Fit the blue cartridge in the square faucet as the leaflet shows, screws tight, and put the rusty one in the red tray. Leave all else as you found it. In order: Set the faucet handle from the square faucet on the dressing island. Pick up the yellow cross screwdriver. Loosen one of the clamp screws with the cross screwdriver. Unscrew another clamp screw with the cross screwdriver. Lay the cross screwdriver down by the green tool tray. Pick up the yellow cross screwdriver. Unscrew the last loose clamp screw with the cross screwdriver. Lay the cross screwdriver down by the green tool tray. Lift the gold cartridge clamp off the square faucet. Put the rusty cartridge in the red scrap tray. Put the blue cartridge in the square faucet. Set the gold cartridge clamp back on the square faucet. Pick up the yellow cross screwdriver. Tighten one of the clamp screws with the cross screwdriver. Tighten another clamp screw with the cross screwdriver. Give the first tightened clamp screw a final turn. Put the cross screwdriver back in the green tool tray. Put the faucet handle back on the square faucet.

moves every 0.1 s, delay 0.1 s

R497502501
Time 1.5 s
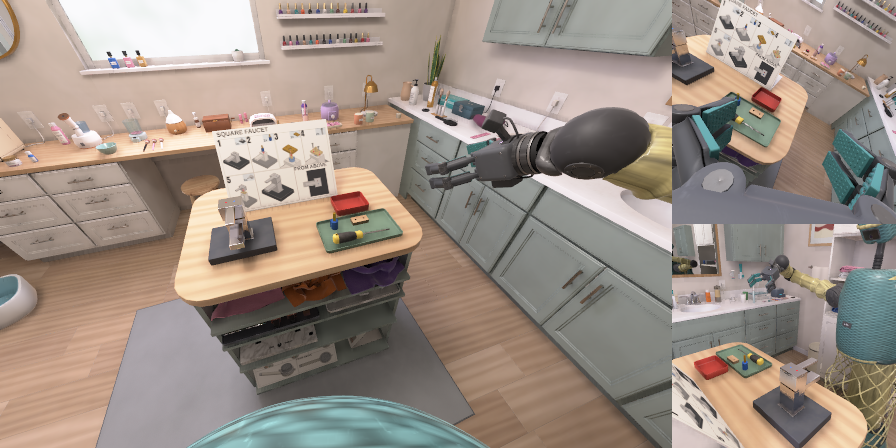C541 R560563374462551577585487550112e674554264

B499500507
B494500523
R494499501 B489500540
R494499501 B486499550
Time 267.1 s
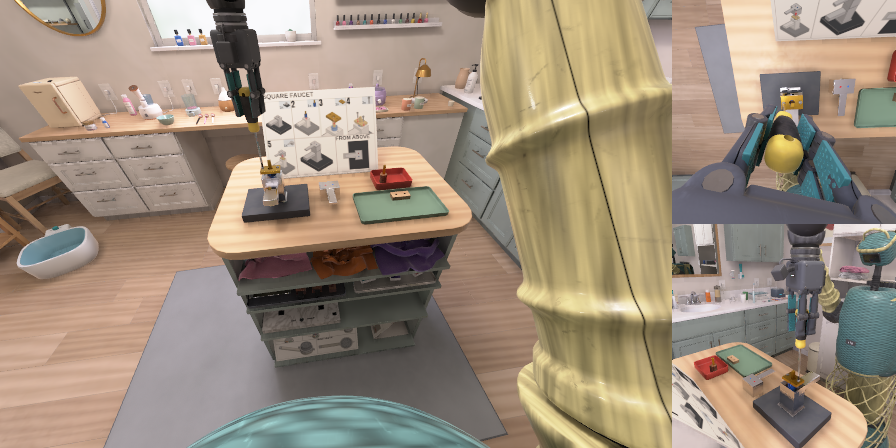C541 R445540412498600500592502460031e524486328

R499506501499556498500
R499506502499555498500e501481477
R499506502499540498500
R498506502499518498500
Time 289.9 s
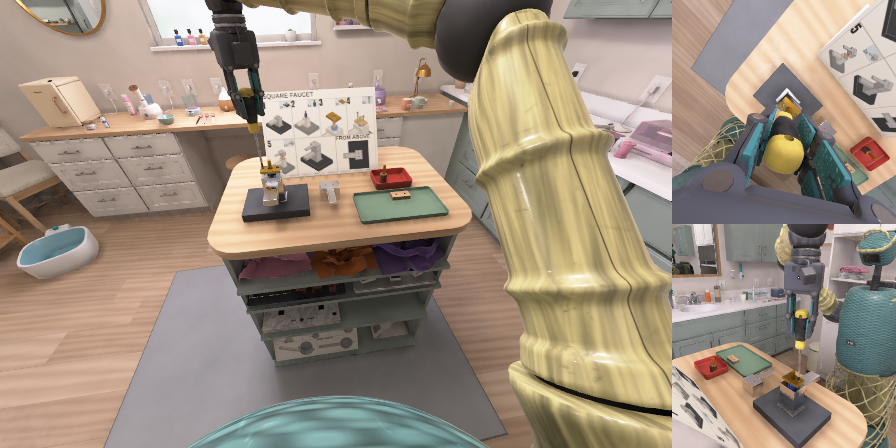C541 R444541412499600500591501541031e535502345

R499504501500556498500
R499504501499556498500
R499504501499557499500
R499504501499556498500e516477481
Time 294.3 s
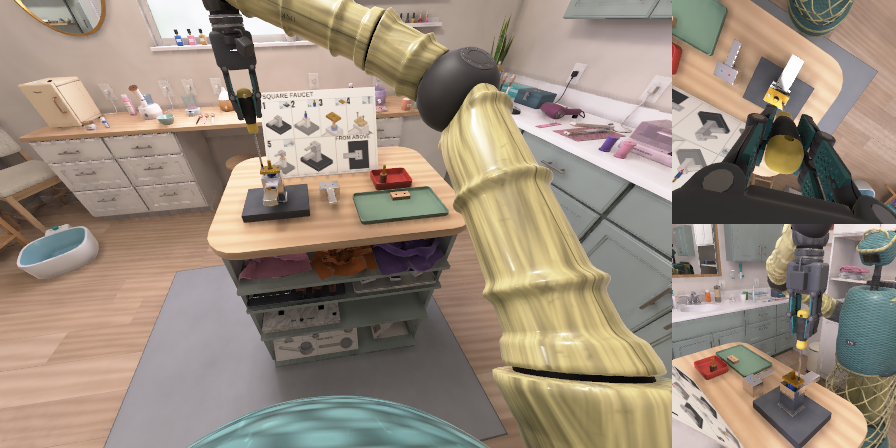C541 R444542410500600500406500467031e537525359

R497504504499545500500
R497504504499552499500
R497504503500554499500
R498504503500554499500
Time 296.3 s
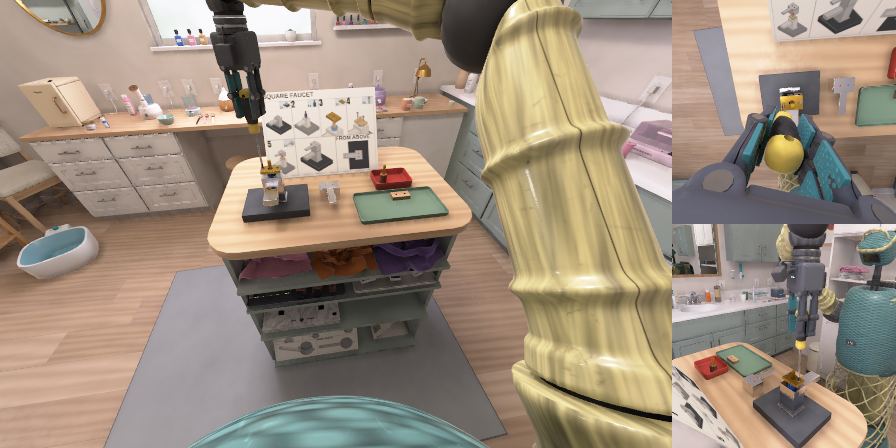C541 R445541412498600500590502457031e535499343

R498504501499555498500
R498504501499555498500
R498504501499537498500
R499504502499515498500
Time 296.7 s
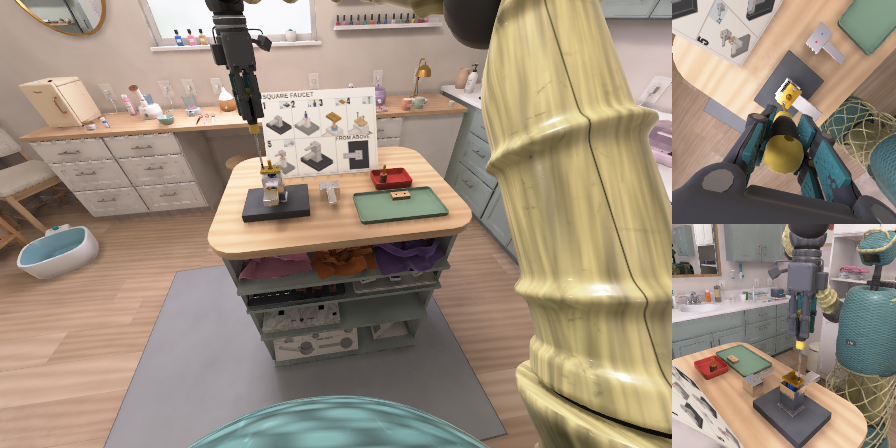C541 R445541411499600500533501406031e532493337

hold
hold
R500500502
R499496502500495499500
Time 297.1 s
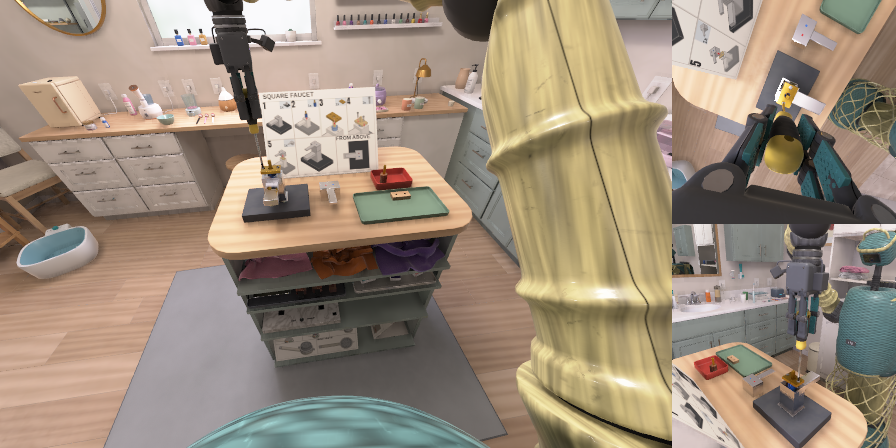C541 R445541411499600500527501404031e531493337

R499495502500476499500
R498497503500456499500
R498501504499446500500
R499502505499444501500
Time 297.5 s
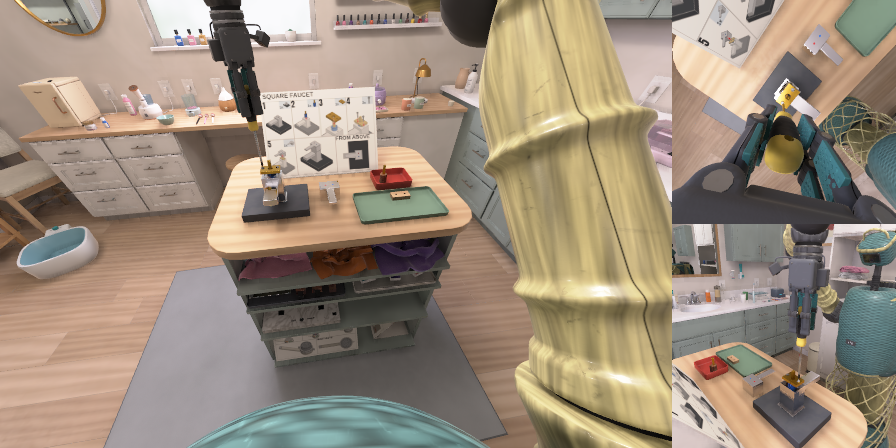C541 R445540411500600500566500425031e533497341

R499502504500444501500
R498501503500445500500
R497502503500446500500
R496502503500446500500
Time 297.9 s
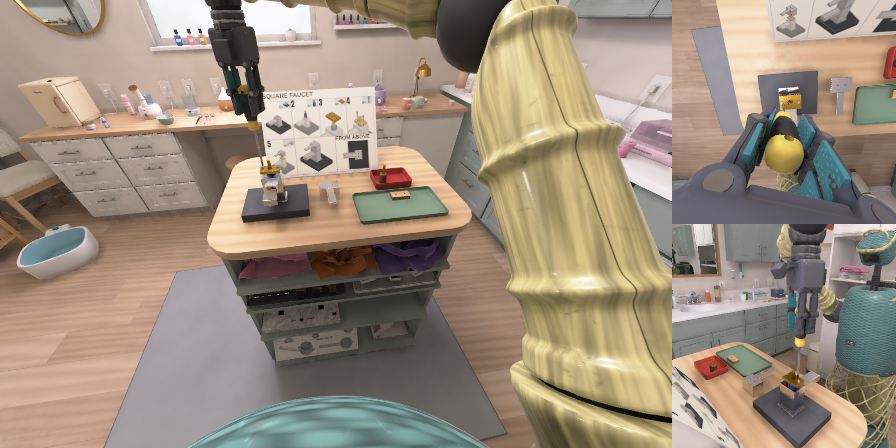C541 R445540412500600500599500488031e534502345

R497501503500447500500
R498502502500448500500
R498502502500447500500
R497502502499447500500
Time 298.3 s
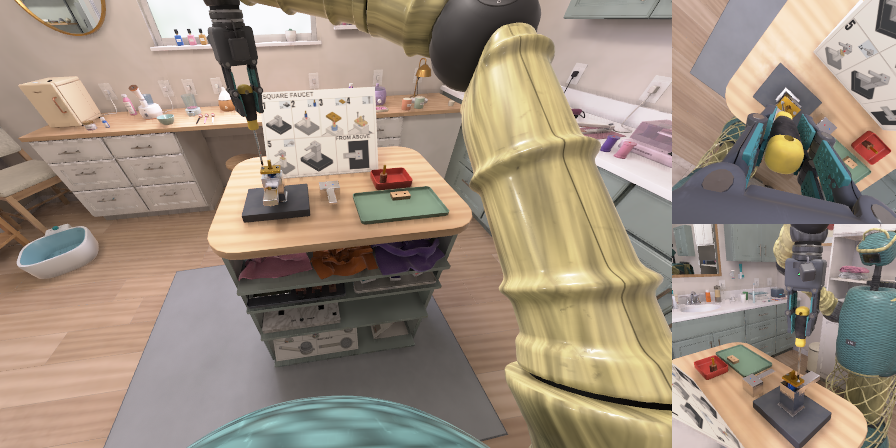C541 R444540412500600500572499570031e536509350

R497502502499447500500
R497502502500447500500
R497502501500447500500
R498502500500447500500
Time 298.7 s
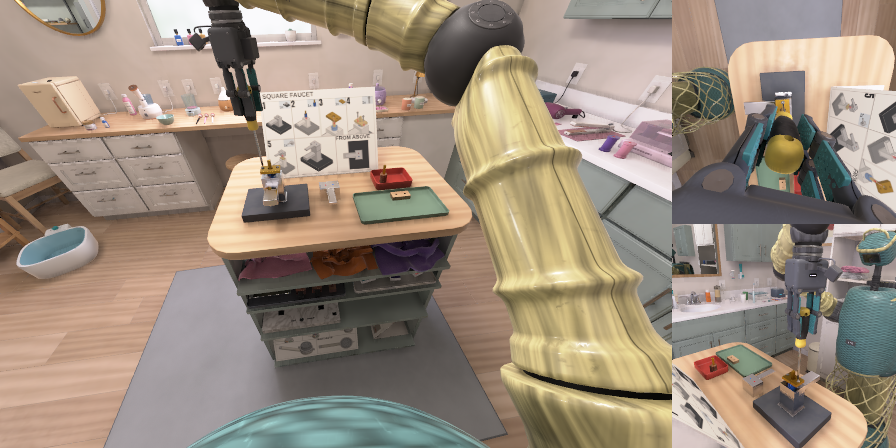C541 R444540412500600500500500600031e536514353

R498502501500447500500
R498501501499447500500
R498502501499447500500
R498502501500447500500
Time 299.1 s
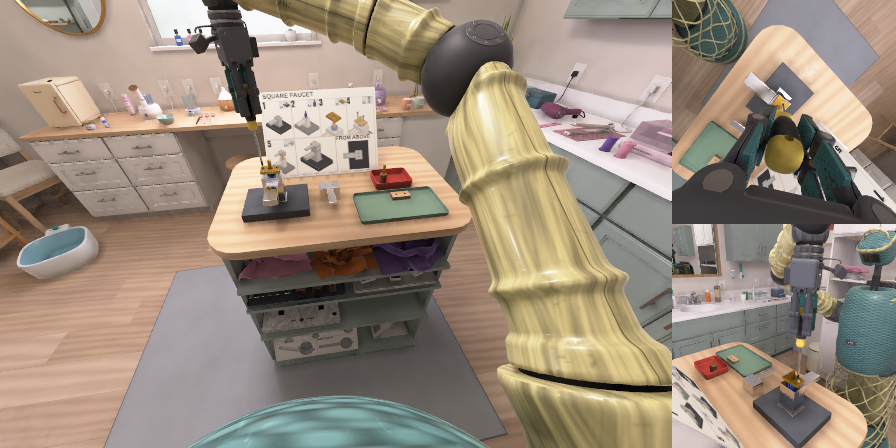C541 R444540411500600500429500570031e536519356

R499502501500447500500
R499502501500447500500
R499502501500450500500e529505504
R499502501500459500500e530491497
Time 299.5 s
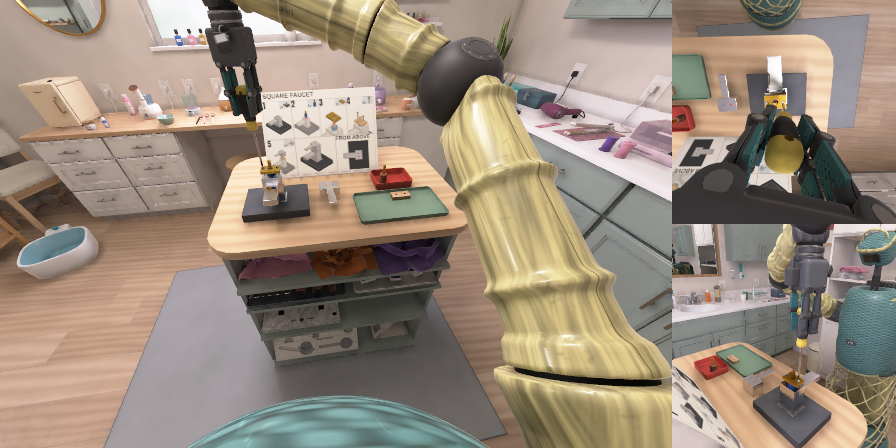C541 R444540411500600500400500498031e537523357

R499503501499470500500e530482492
R499506501500484500500
R498509502500501500500
R498507504500522500500e529503502
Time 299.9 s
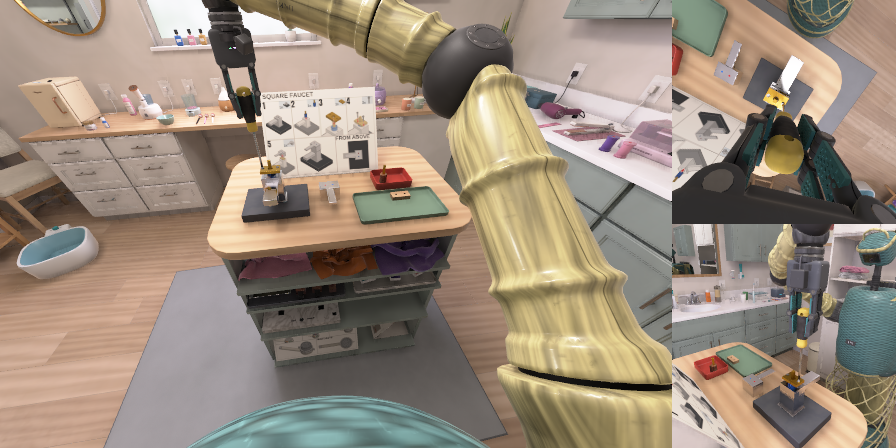C541 R444541410500600501407501463031e538518356

R498505504499539500500
R498504504499549500500
R498504504500553500500
R497504503500553499500
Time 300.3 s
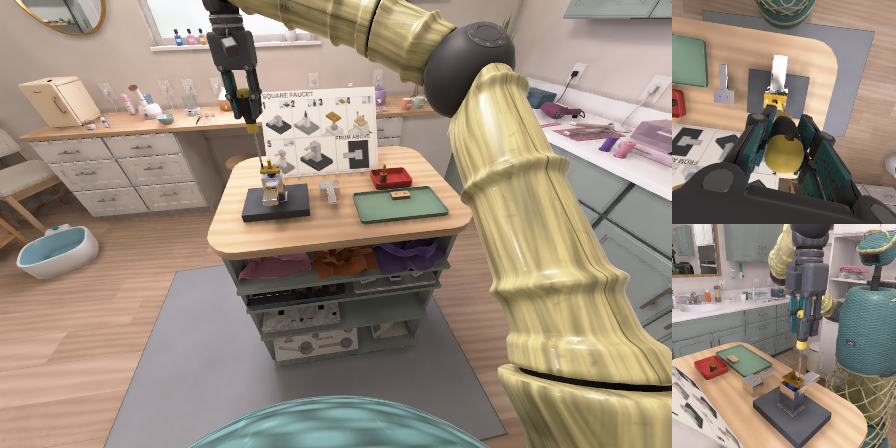C541 R444541411499600500402499521031e538516354

R497504504500553499500
R497504504500554499500
R498504504500554499500
R499504504500554499500
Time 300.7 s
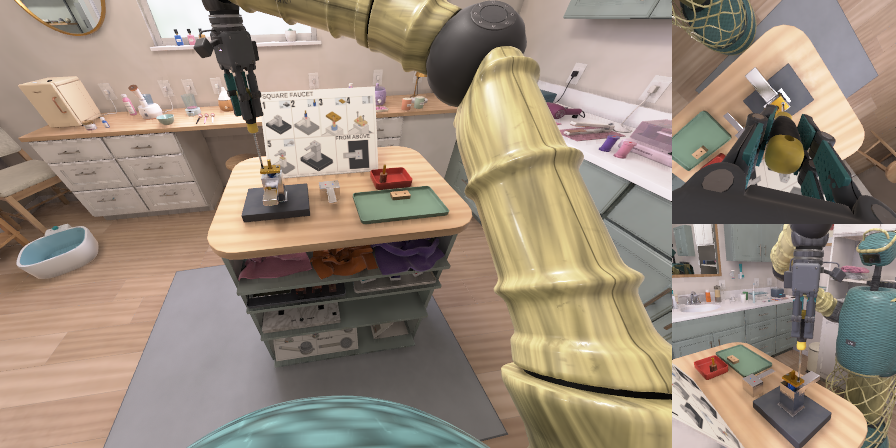C541 R443541411500600500447500585031e536511351

R499504504500554499500
R499504504500553499500
R499504503500553499500
R500504503500554499500
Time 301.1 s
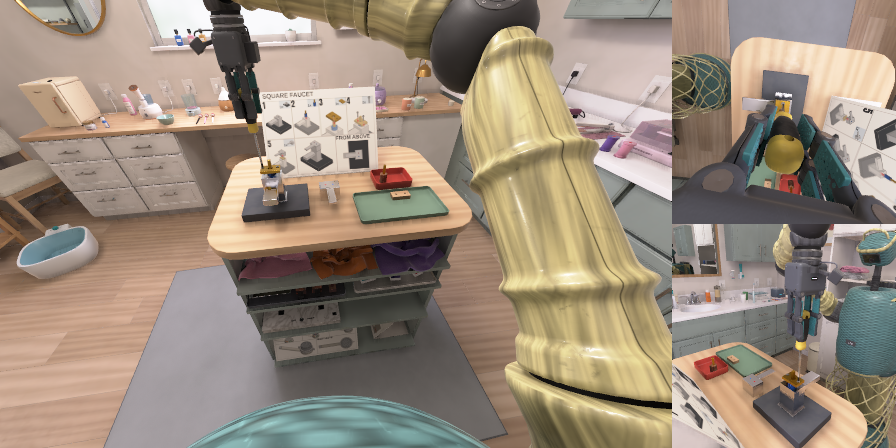C541 R444541412499600500524500597031e536506348

R500504503500555498500
R499504502500556498500e522479486
R499504502500556498500e521478485
R500505501500555499500e521477484
